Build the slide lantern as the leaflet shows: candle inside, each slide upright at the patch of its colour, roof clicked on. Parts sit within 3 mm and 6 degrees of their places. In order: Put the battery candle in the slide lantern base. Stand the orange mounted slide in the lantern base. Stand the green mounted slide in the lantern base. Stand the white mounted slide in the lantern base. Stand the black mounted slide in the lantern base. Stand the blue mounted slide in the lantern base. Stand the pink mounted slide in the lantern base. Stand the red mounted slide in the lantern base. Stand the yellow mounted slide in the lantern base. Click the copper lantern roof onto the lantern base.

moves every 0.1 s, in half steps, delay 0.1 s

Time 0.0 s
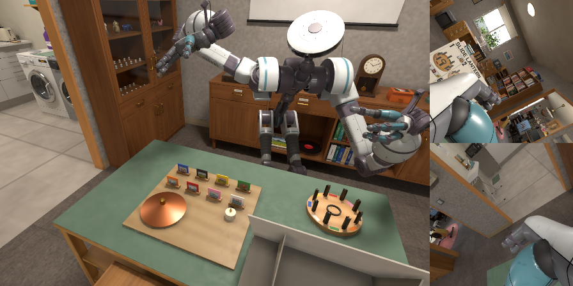C532 R462544465463536414423540550119t521486652i530630654m506630655e459542595 L617576408402489516517497599119t521514652i530370654m506370654e704677484

hold
B499498499
B497494497
B495488494
B492482490
B489477487
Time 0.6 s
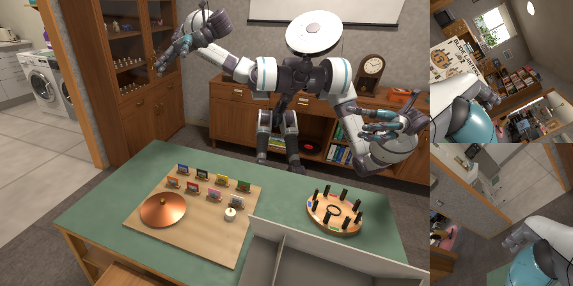C532 R459544468462536415424540551119t521486652i530630654m506630655e457542597 L613576409402489517518497598119t521514652i530370654m506370654e701677485

B486472485
B484468483
B483465481
B482463480
B482462480
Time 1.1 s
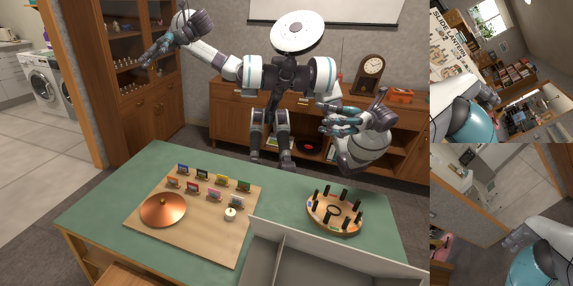C532 R436544486457536417427540556119t521486652i530630654m506630655e444542613 L586576418403489523524497597119t521514652i530370654m506370654e681677488

B482463480
B483464480
B484466482
B485470484
B487474486
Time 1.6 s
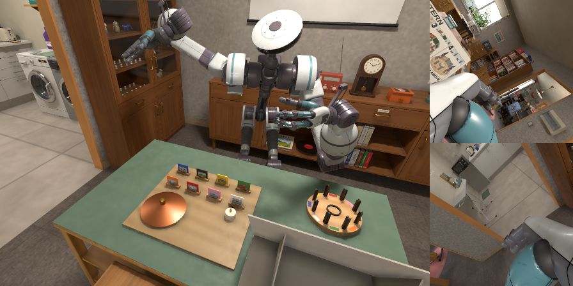C532 R411544508451536420431540560119t521486652i530630654m506630655e428542635 L557576430405489530530497595119t521514652i530370654m506370654e656677493

B490479488
B493484491
B496490495
hold
hold
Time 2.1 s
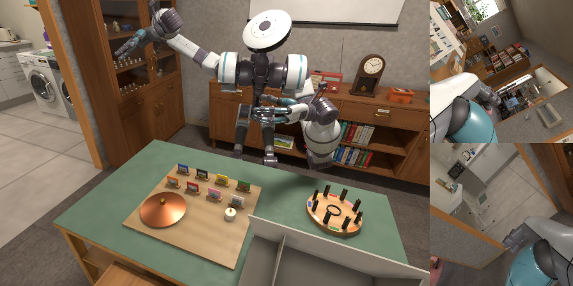C532 R400544519449536422433540562119t521486652i530630654m506630655e420542647 L543576437406489533533497594119t521514652i530370654m506370654e642677497

hold
hold
hold
hold
Li499500500m500502500
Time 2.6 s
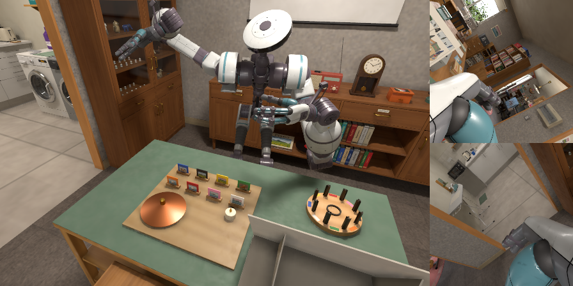C532 R401544519449536422433540563119t521486652i530630654m506630655e420542647 L543576436406489533533497594119t521514652i530370654m506370654e642677497

Li497500500m500524498
Li494500500m500554482
Li493500499m502567454
Lm503549448
Lm502521463
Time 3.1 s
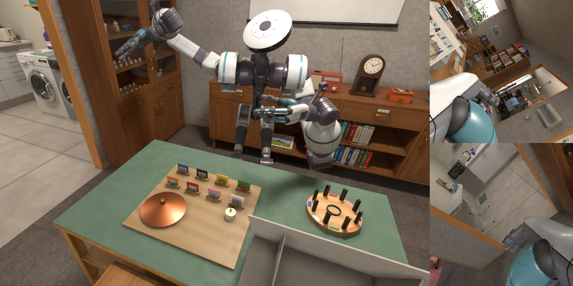C532 R401544519449536422433540563119t521486652i530630654m506630655e420542647 L543576436406489533533497594090t521514652i523373654m507435623e642677497

hold
Lm500502492
Li499501500m500500494
Lt500497501i499504500
L502500499t500493501i500507500
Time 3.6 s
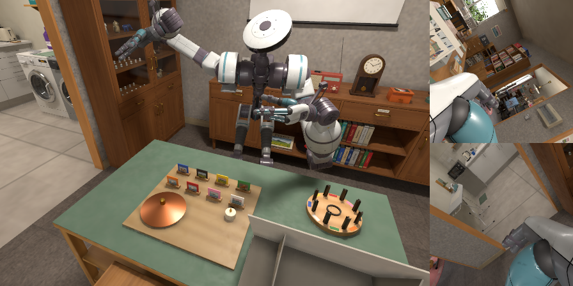C532 R401544519449536422433540563119t521486652i530630654m506630655e420542647 L543576436406489533533497594082t521514652i522377655m508446594e642677497

L504500499t500490501i500507499
Lt500489501i500507499
Lt500490500i500507499
Lt500490500i500508500
Lt500489500i500510500
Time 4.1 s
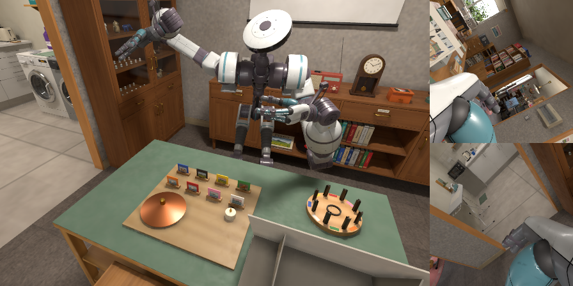C532 R401544519449536422433540563119t521486652i530630654m506630655e420542647 L544576436406489533533497594061t522499653i522390655m508445593e643677497

Lt500489500i500511500
L496500499498500499500t500489500i500511500
L487500501497502497500t500490500i500505500
L477502502493504496500t500491500i500505500
L464502503489506493500t500497500i500506500m500500499e499484481
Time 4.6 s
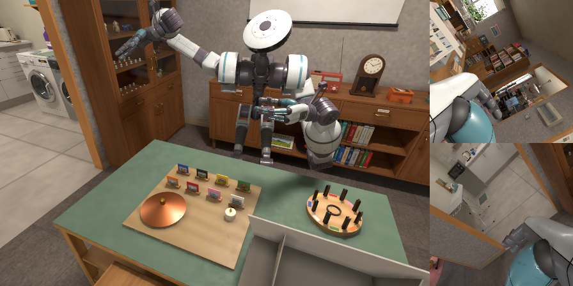C532 R401544519449536422433540563119t521486652i530630654m506630655e420542647 L542576436406491534534498594038t522483653i522403655m508445593e642677496

L453504504484508490500t500502500i500501500m501500500e500476475
L445504506480510489500t499500500i500501500e498468468
L436510506477510486500t500495499i500504499e495466465
L428514508473512485500t501484498i502516498m500500497e496460462
L423518509470514482500t500499500i500499500m499500500e494454459
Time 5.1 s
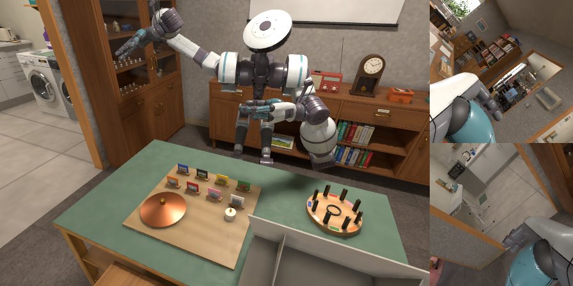C532 R401544519449536422433540563119t521486652i530630654m506630655e420542647 L529578438409506541542510590031t521478653i522409654m509445593e641670490

L419524510468514481500t500503501e493448457
L417530507464514480500e494442453
L416538505462516478500m500500501e496436453
L419546501459516477500e494430453
L422552498457516476500e496426453
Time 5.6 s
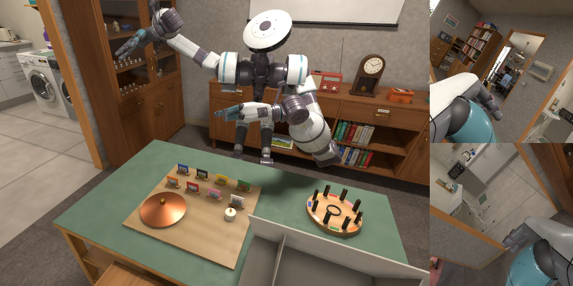C532 R401544519449536422433540563119t521486652i530630654m506630655e420542647 L508587440419536547557527577032t522478654i522406655m508445593e639657478

L427560493455516474500e496424453
L438564486455516474500e497420456
L448570478453516473500e500416461
L459574467453516473500e501414465
L472576457453514473500e500414467
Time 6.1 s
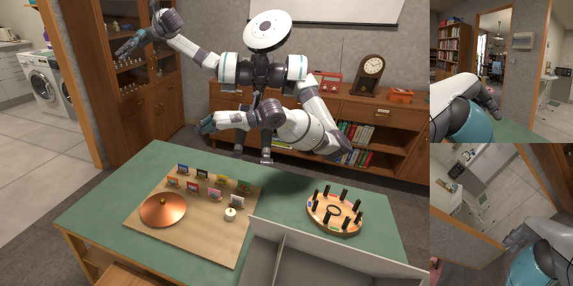C532 R401544519449536422433540563119t521486652i530630654m506630655e420542647 L492604437438569537575538554032t522478654i522406655m508445593e638638467

L485576448454514471500e503414472
L497572439454514471500e503414474
L510564432456514472500e504414478
L519562426457512474500e507418483
L529552421459512475500e507420487
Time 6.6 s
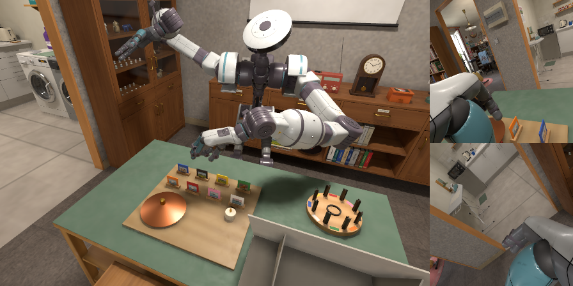C532 R401544519449536422433540563119t521486652i530630654m506630655e420542647 L491624421461592511590534528032t522478654i522406655m508445593e638616460

L540546419463510474500e507424489
L546536419465510476500e506430491
L547526421467508477500e509436496
L548520426471508478500e505440497
L549514432474506481500e503446497
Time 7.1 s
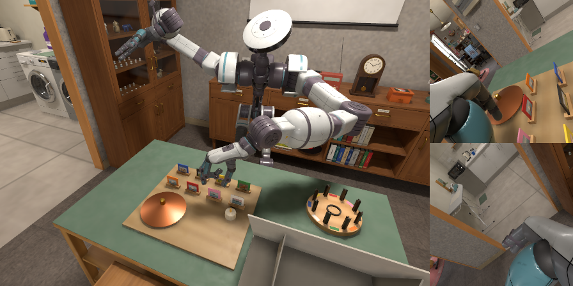C532 R401544519449536422433540563119t521486652i530630654m506630655e420542647 L503634399481597484597521511032t522478654i522406655m508445593e640598458

L547508438477506484500e506454500
L543504447481504485500e506460502
L536502456485502488500e504466501
L527502468488502491500e502476501
L518500478493502494500e500484500
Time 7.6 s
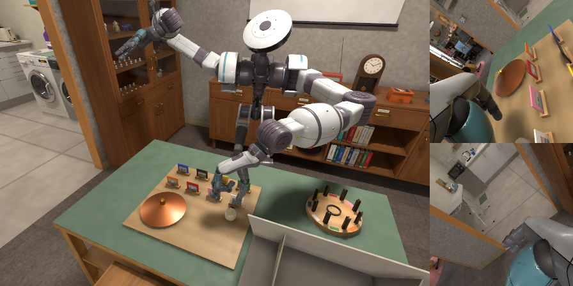C532 R401544519449536422433540563119t521486652i530630654m506630655e420542647 L514636385493594468600509504032t522478654i522406655m508445593e641587458

L509500490
L503500497499500498500
hold
hold
hold
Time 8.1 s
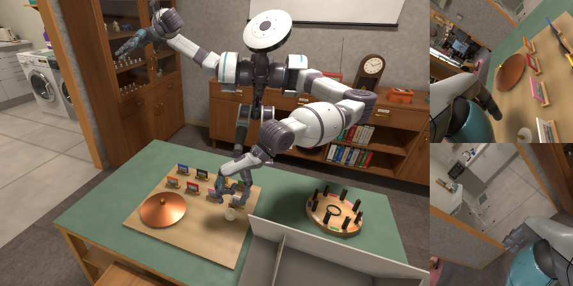C532 R401544519449536422433540563119t521486652i530630654m506630655e420542647 L516636382495594466600507503032t522478654i522406655m508445593e641585458

L499520502
L499540504
L501558504
L499556502t500496499i500501500
L500550500t500493499i500504500e500520500
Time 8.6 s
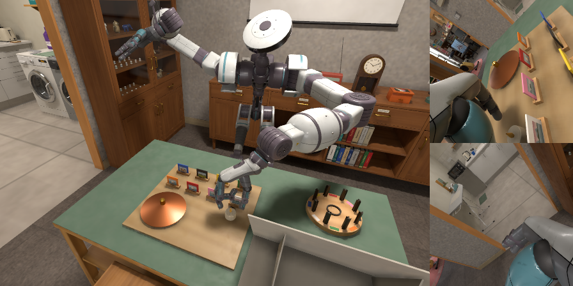C532 R401544519449536422433540563119t521486652i530630654m506630655e420542647 L516644383495594466600507503032t522478654i522406655m508445593e641589458

L500538500t500494500e498514499
L500520500i500504500e500508500
L499508502t499497500i500504500e500504500
Lt499496500i500504500
Lt500496500i501504500
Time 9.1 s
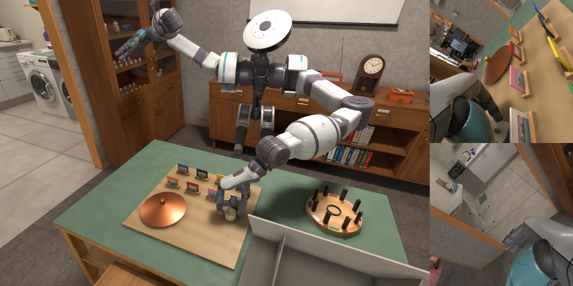C532 R401544519449536422433540563119t521486652i530630654m506630655e420542647 L516651383495594466600507503022t521471653i522411655m508446593e641592458

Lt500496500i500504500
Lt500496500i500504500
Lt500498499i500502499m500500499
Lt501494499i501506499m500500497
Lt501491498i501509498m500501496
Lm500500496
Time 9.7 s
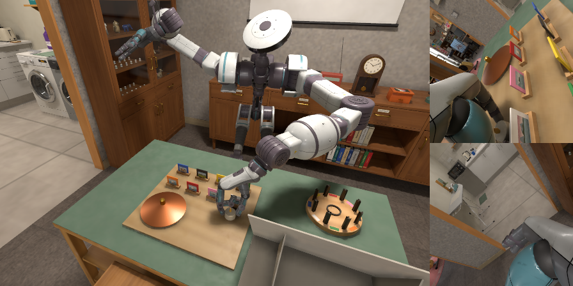C532 R401544519449536422433540563119t521486652i530630654m506630655e420542647 L516651383495594466600507503018t521468653i523414654m508445591e641592458

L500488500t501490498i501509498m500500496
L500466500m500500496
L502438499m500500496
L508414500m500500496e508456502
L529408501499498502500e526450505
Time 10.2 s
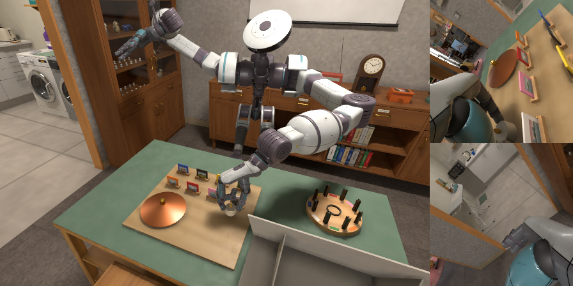C532 R401544519449536422433540563119t521486652i530630654m506630655e420542647 L516642383495594466600507503017t521467653i523415654m509446585e641590458

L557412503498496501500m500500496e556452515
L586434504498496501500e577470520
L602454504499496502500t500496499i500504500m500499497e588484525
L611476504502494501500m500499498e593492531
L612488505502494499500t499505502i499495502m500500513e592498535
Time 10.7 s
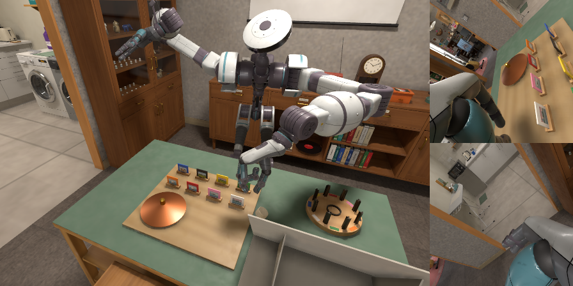C532 R401544519449536422433540562119t521486652i530630654m506630655e420542647 L535625384494593464599508506003t522458651i524424653m509445580e656580462

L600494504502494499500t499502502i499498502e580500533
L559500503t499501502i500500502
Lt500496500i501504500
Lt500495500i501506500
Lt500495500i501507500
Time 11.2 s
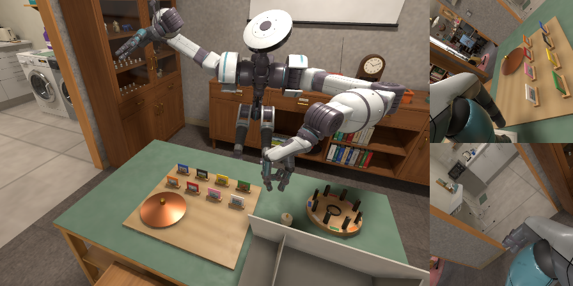C532 R401544519449536422433540563119t521486652i530630654m506630655e420542647 L551623385496593464599508509004t521459653i524424655m509445593e672580468

hold
Lt500496500i501506500
L502500501t500502500i500498500
L505500495507498498500t500506500i499494499
L513500491512496495500t500510500i498489499
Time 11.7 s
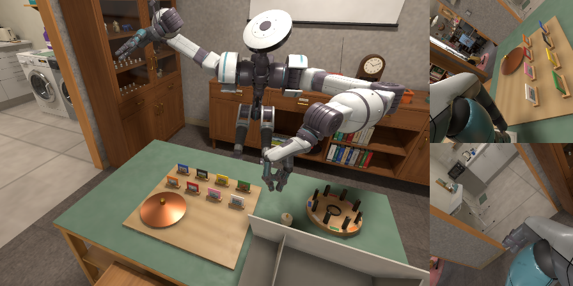C532 R401544519449536422433540563119t521486652i530630654m506630655e420542647 L551623385496594465599507510000t522455653i525430655m509445593e671580468

L516500488520494493500t500511500i498488500
L516502488525492490500t500512500i499488500
L521502485528488489500t500512500i499489500
L525506482526484488500t500512500i499489500
L536520481515476491500e492482498
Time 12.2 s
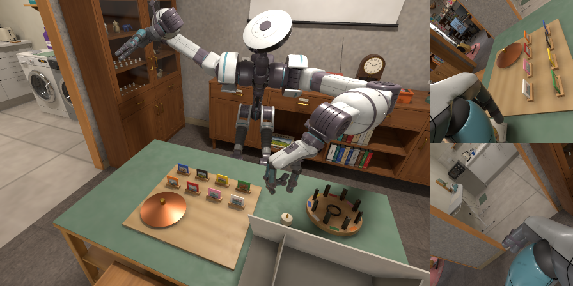C532 R401544519449536422433540563119t521486652i530630654m506630655e420542647 L556624382505599484598498517023t521472653i523412655m509445593e665579465

L541534484500470494500e522486510
L536536489482474499500
L521532497472482505500
L510524503469488506500
L505522505471492507500
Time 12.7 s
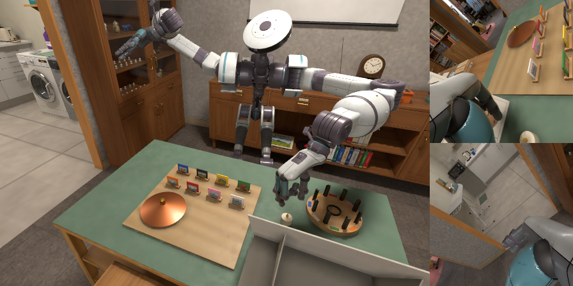C532 R401544519449536422433540562119t521486652i530630654m506630655e420542647 L564632379510597478593499537032t521478653i522406655m509445593e671577468

L501522504480494505500
L501526504489496503500
L500518500
L500508500498500501500
hold
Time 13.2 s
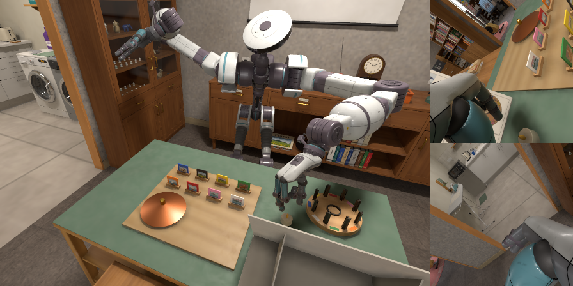C532 R401544519449536422433540563119t521486652i530630654m506630655e420542647 L564637379508594466591507541032t521478653i522406655m509445593e677580471

hold
L498522501e500504500
L498544501e497510497
L498560501e499522498
L498560499t500497500i500502500e499526498
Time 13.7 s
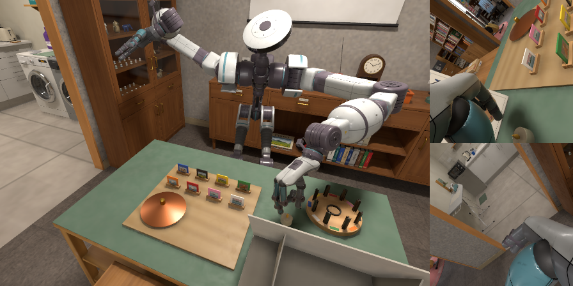C532 R401544519449536422433540563119t521486652i530630654m506630655e420542647 L564642379508594466591507541032t521478653i522406655m509445593e677581470

L500552500t500493500i500506500e497522497
L499542502t500494500
L500522500t500495500i501506500
Lt500496500i501506500
Lt500496500i501506500
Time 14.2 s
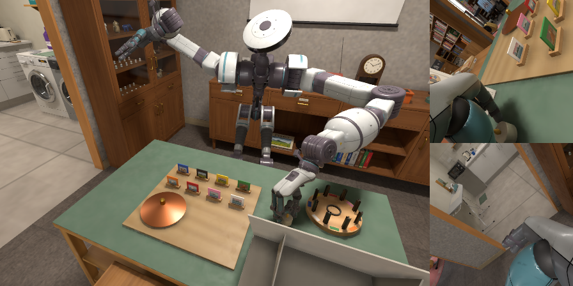C532 R401544519449536422433540563119t521486652i530630654m506630655e420542647 L564653379508594466591507540022t522471653i523413655m509445593e677586470

L502500501t500496500i500506500
Lt500499499i500502499
Lt500495499i500505499m500500498
Lt500491498i501508498m500501496
Li501509498
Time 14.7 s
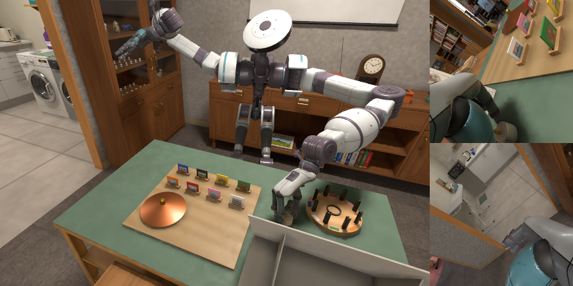C532 R401544519449536422433540563119t521486652i530630654m506630655e420542647 L564653380508594466591507541019t521470653i523416655m509445592e677586470

L498496499t501490498i502510498m500500496
L500480500m500500496
L500460500i501509498m500500496
L502434501m500500496
L504416501502502499500e505462505
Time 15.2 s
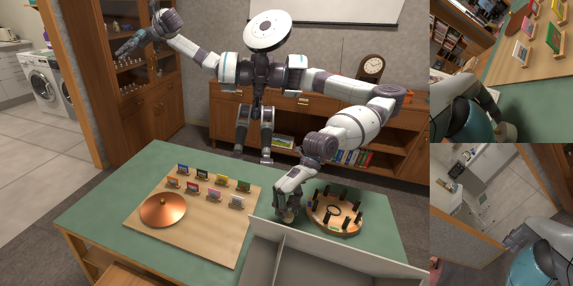C532 R401544519449536422433540563119t521486652i530630654m506630655e420542647 L564647379508594466591507541018t521469653i523417655m509446586e677585470

L520406501511506497500m500500496e506454508
L538408504518508496500e508460508
L564424507519512497500m500500496e525476517
L584446512515514498500e541490525
L600470514512514501500e559508536
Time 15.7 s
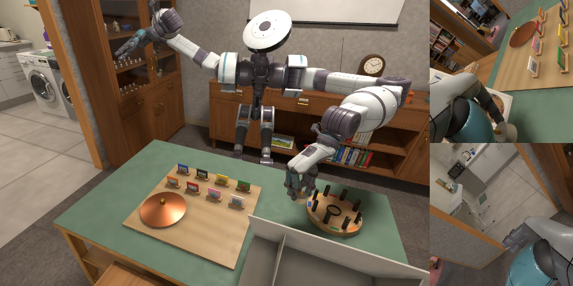C532 R400544519449536422433540563119t521486652i530630654m506630655e420542647 L573626381508597475594501534018t521469653i523417655m509446580e680576473

L605486517508514502500m500499499e565516542
L608502520499514504500e572524548
L604512521491514504500e578528558
L592528520484510504500e578532564
L575534515482508504500e564530556
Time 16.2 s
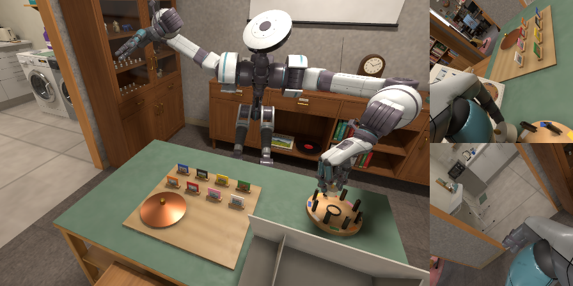C532 R401544519449536422433540562119t521486652i530630654m506630655e420542647 L599625386502596473597504523018t521469653i523417655m509445579e698580484

L544542512487506501500e543524540
L520534503
L502522501
hold
L500500500
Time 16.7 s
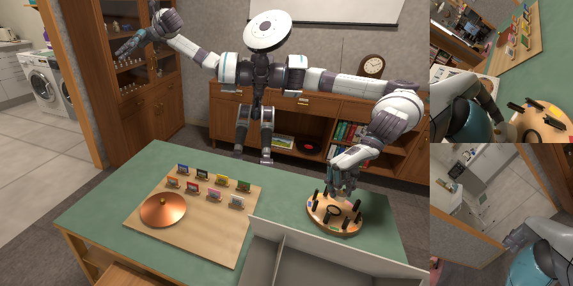C532 R401544519449536422433540563119t521486652i530630654m506630655e420542647 L607632387500594465598507519018t521469653i523417655m509445579e707585492

hold
L502502501
L500512500505500503500
L502522499513500505500
L503534497521500506500
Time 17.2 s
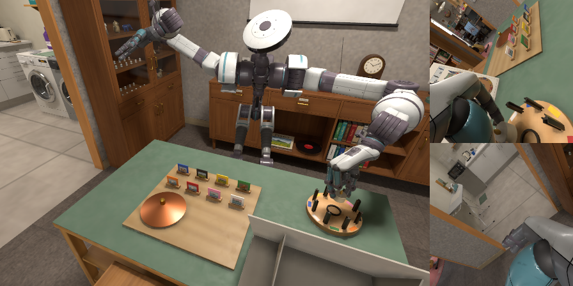C532 R401544519449536422433540563119t521486652i530630654m506630655e420542647 L607634388499595468598508519018t521469653i523417655m509445579e707586492

L503540495525500507500
L500540492523500506500
L500536492520500503500
L502526494514500502500
L501518498e493500494
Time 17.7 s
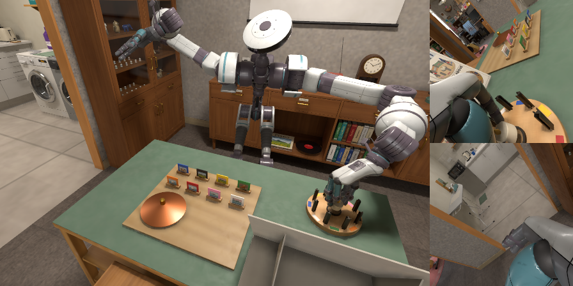C532 R401544519449536422433540563119t521486652i530630654m506630655e420542647 L608643387495599486598508521018t521469653i523417655m509445579e702590488

L500512500502500501500
L501508498
L501508498
L501506496
hold
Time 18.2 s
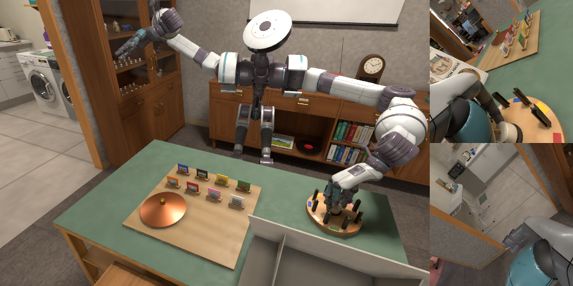C532 R401544519449536422433540563119t521486652i530630654m506630655e420542647 L608646386494599488597508521018t521469653i523417655m509445579e701591487

L501502498498500499500
L500502500494500498500
L501502504488500497500
L500502508480500497500
L497502510476500496500
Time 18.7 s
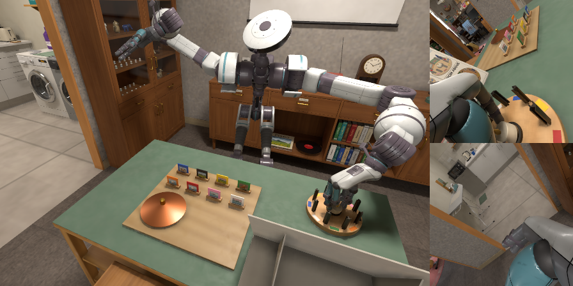C532 R401544519449536422433540563119t521486652i530630654m506630655e420542647 L608647386496598483598508520018t522469653i523417655m509445579e702591487

L497502510476500496500
L498500508481500495500
L498504506486500496500
L499506504492500498500
L499506502
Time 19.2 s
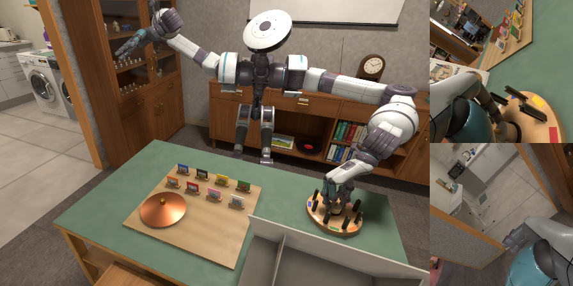C532 R401544519449536422433540563119t521486652i530630654m506630655e420542647 L608647387499594466598507519018t522469653i523417655m509445579e707591492

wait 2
L500500500
Lt500493499i501507499
L500502500t500498500i500502500
L500504500t500501500i500499500
hold
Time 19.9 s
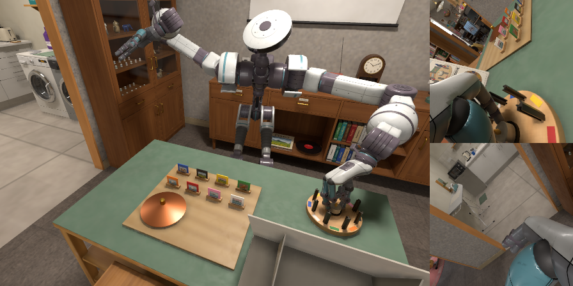C532 R401544519449536422433540563119t521486652i530630654m506630655e420542647 L608648388499594466598508519019t521470653i523416655m509445579e707591493

L500502500t500501500i500499500
L500500500t500501500
L500498500t501503500i500497500
Lt500505500i499494500m500501504
L500494500t500504500m500502508
L500476500t500501500m500501510e500486500
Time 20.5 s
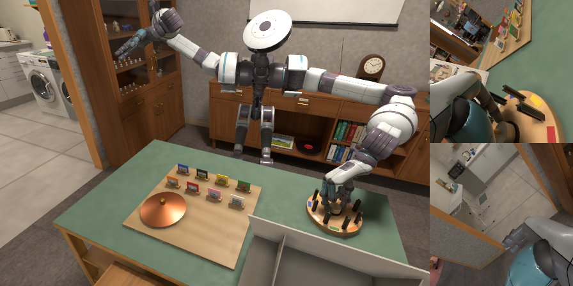C532 R401544519449536422433540563119t521486652i530630654m506630655e420542647 L608648388500594466598507519026t522474653i522411655m509445581e707591493

L498454499m500500508e501478502
L487430503m500499506e497472497
L469420506500498500500m500500503e488470489
L434438514502490501500m500500502e478470480
L404464520504484501500t500498500i501504500m500500502e462470465
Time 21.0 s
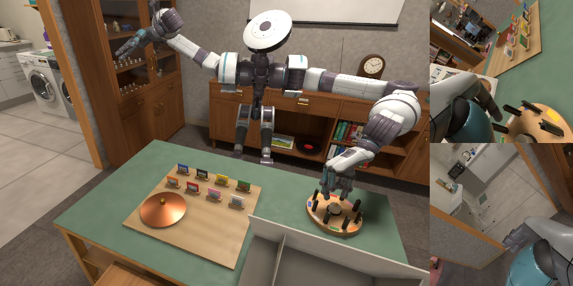C532 R401544519449536422433540563119t521486652i530630654m506630655e420542647 L604633388500594466598508520027t522475653i522409655m509446591e707586492

L384488525503480503500t500495500i501507500e453472459
L382496525501478504500t500492500i501510500e449474458
L384498525497476505500t500490500
L383498527494474509500t500490500i501507500
L383498529493474511500t500497500i501506500
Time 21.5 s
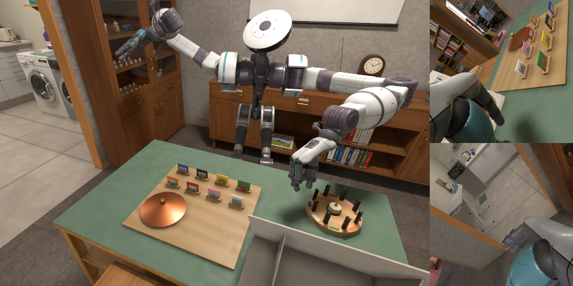C532 R401544519449536422433540563119t521486652i530630654m506630655e420542647 L575630395503594467592511539013t522465653i523419655m509446593e695579482

L383500529495472513500t500497500e439504457
L383500527496472515500i500504499m500500499e431508455
L386502526495472517500t500494498i501506498m500500497e427514456
L386502526497472518500t500498500i500499500m499500500e415524453
L386500526499470520500m500500501e410524456
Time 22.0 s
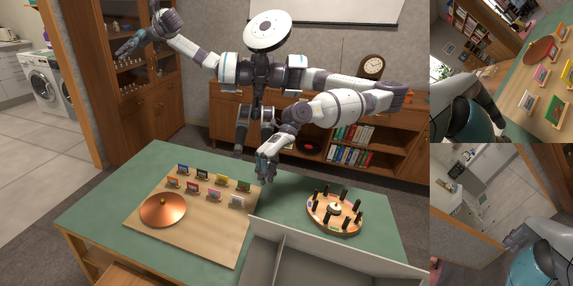C532 R401544519449536422433540563119t521486652i530630654m506630655e420542647 L545630401499594465577523559002t522459652i524427654m509446591e678580471

L384502525501470521500i499497501
L384498525501472521500
L386504526503472519500e394532464
L386502524503472519500e390524469
L384500523508474517500e379518474
